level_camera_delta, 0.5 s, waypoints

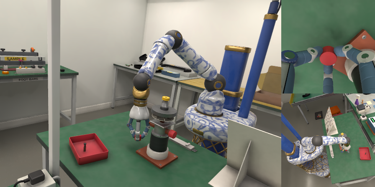R 38 425 794, 5 100 -4, 83 -7 -56, 23, tips 0 -19 146, 17 10 146, -17 10 145. Base. Camera 1225, 3 27 96, 99 -12 0

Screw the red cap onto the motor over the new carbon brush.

R502477505471500470485t500520489i475485483m525486484 B500500500
